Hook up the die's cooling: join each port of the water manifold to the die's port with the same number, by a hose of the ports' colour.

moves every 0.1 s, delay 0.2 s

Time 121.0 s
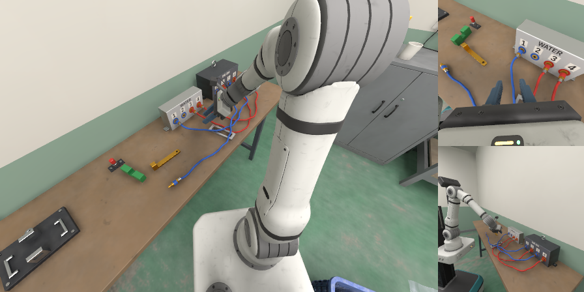C551 R483614370431573498491495599037e530514297

R484507447498481501500
R485508448498481501500
R486509451498481501500
R487510453497481501500
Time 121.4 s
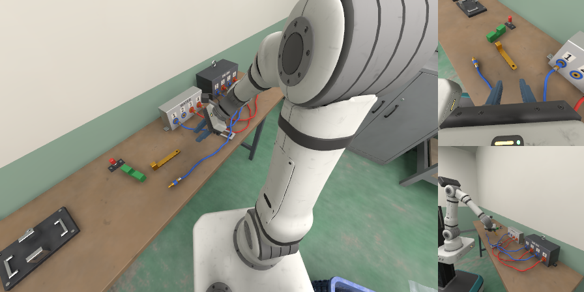C551 R477616350433571480468496595037e528513291

R488510456496482501500
R491508465496485501500
R494508475497489501500
R495510484498493501500
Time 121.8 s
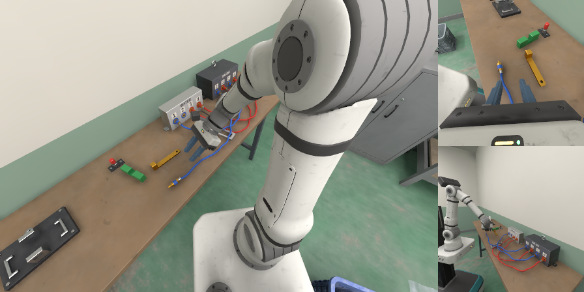C551 R471620331440569460444499583037e525513291

R496511491499496501500
R498507496
hold
hold
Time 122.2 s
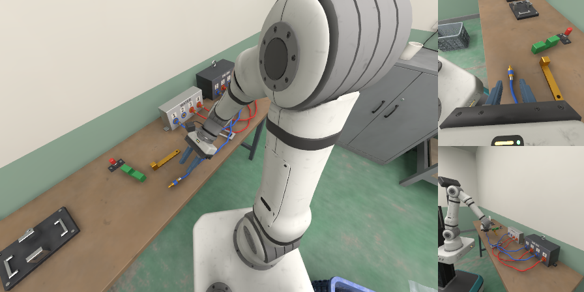C551 R469624325443567453436500577037e523514294

R500500500
hold
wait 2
R490506491500499500500
R480511483500498500500
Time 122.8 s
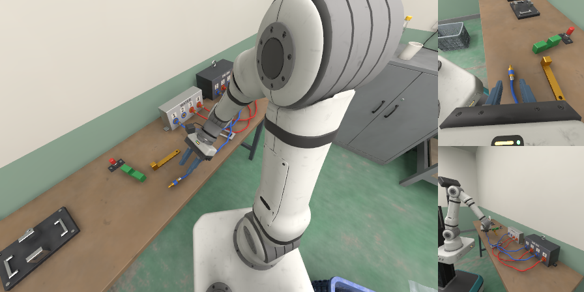C551 R469624325443567453437500577037e523514294

R478514481500498499500
R483514485500498500497
R489513490
R494512494
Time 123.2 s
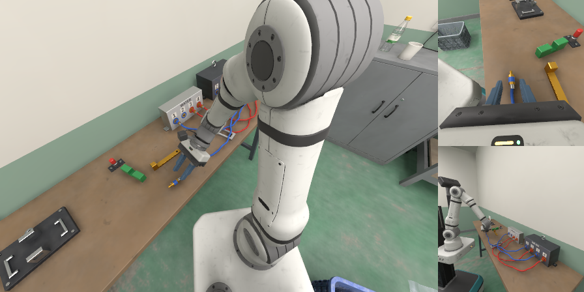C551 R462629318444567451435501576037e519515296

R497512497
R498512498
R499508499501500499500
hold
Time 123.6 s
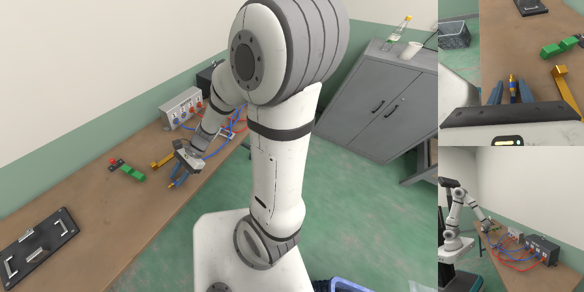C551 R459635316444567451434500575034e515517300

R500499499500500500497
R500499500500500500466
R500500500500500500500
hold
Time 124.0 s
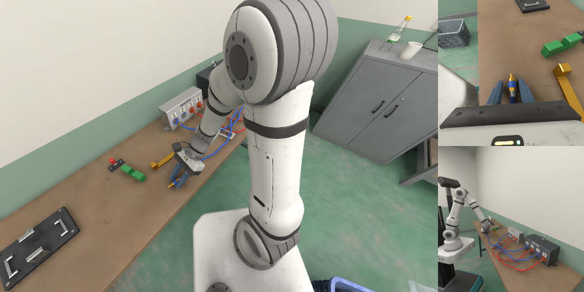C551 R459636316445568451434500575029e515517300

R500500500
hold
hold
hold
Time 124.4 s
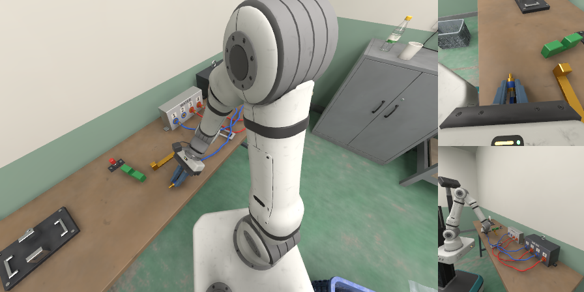C551 R459636316445568451434500575016e515517300

hold
R500486500
R500471500501501501500
R500461501505503503500
R499458503509505506500
R500458504512506508500
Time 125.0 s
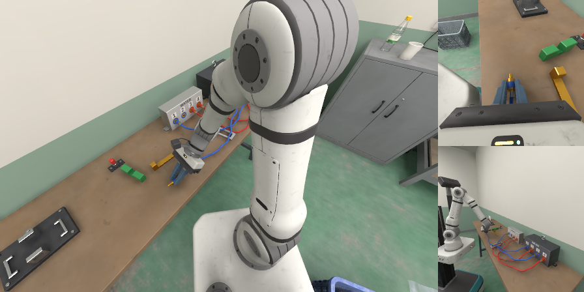C551 R459628316444568453435498576016e521513290

R500460504514507509500
R500462507514508509500
R501463510514509509500
R503465515513511509500
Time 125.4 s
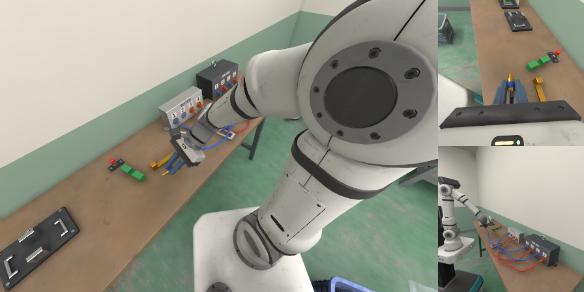C551 R459611318433568472444477579016e533511268

R505467520512512508500
R509472531509514506500
R512480541506516505500
R515492549501517503500
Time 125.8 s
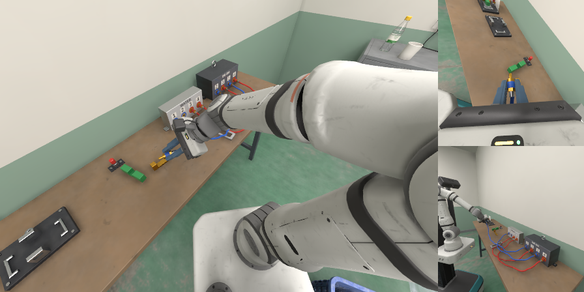C551 R460596325422563496461456581016e540513253

R517503552497516501500
R518510554496515500500
R518513554495514499500
R516514553494513499500
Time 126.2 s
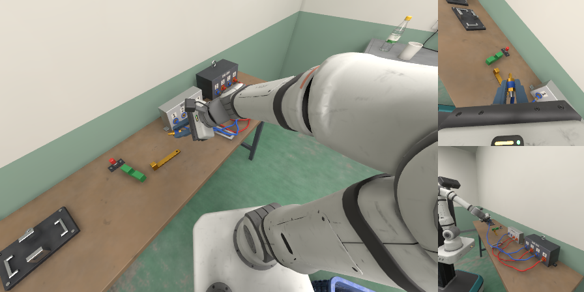C551 R468594346421560515482455587016e535511261

R514515551494514500500
R510515545493515501500
R506515537492516502500
R501514530491517502500
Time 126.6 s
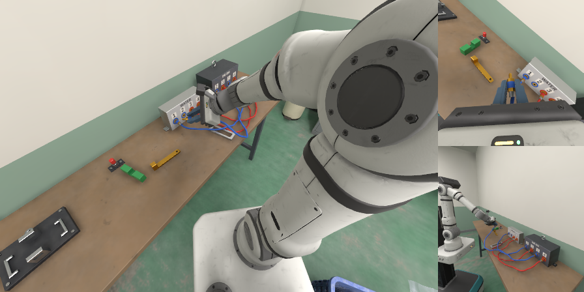C551 R475600368426562525501463593016e531511278

R499513526491517502500
R497513522491516502500
R496513520491516503500
R496512518491516503500
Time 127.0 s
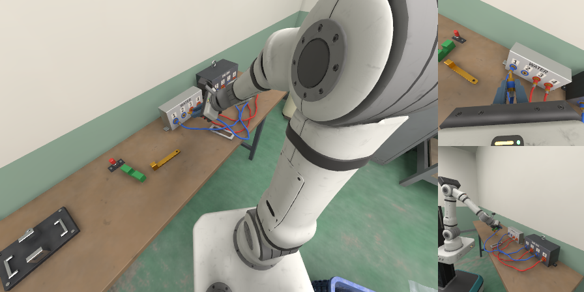C551 R475607382432564535528478594016e529512288

R495512516492516503500
R494512515492516503500
R493513514492516503500
R493517512493513503500
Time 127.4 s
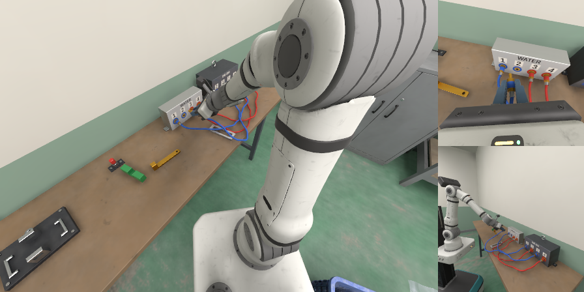C551 R473613389438566543550492586016e526514294

R492521510495510502500
R493523509497506501500
R494522506
R494515504
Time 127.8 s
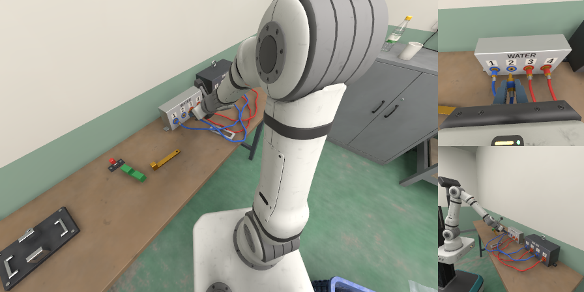C551 R470620394443568547563500578016e522516302

R495508503
R497503502
hold
hold
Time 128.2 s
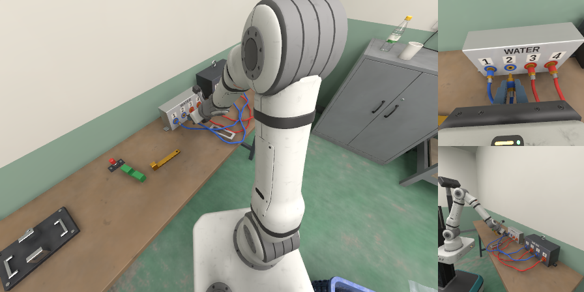C551 R468626396443568547563500577016e520518306

hold
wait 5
R496505504
R492509507
R491509508
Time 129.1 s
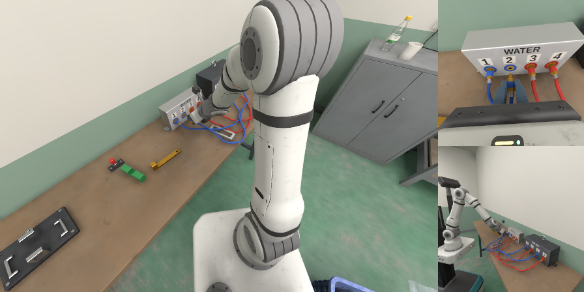C551 R468626396443567547563500577016e520519307

R493504505
R494501504
R494500505
R494500505
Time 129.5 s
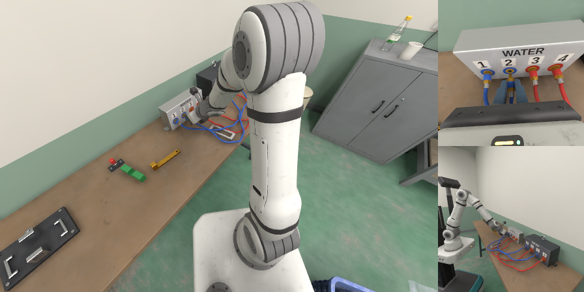C551 R464629399443568547563500577016e518520311

R494500504
R495500504
hold
hold
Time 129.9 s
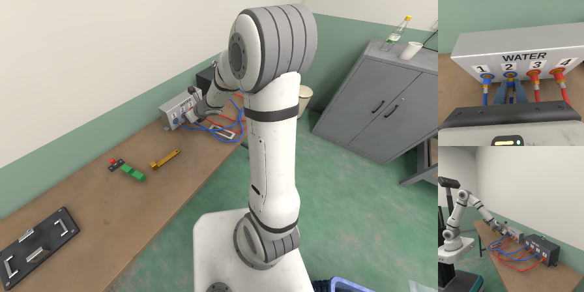C551 R462629400443568547564500577016e517521312

hold
R494500505
R492500506
R490501508
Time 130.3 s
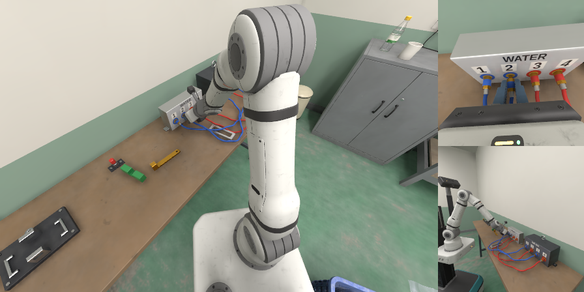C551 R462629401443568547563500577016e516521313

R488501510
R486501511
R484501513
hold
